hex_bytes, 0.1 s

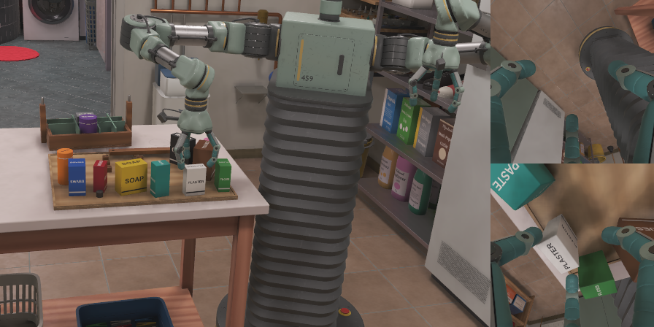R -89 668 1675, 1 100 0, 60 0 80, 76, tips 0 -46 146, 40 23 146, -40 23 146. L 520 434 1623, 0 100 0, -98 0 -22, 92, tips 0 53 146, 47 -27 147, -46 -27 147. Base. Camera 1648, 3 37 93, 100 -8 0

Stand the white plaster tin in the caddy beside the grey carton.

8047FD8138008008007578008008008008008008008008007FE8037FF8008008005B0800800800800800800800800800800800800
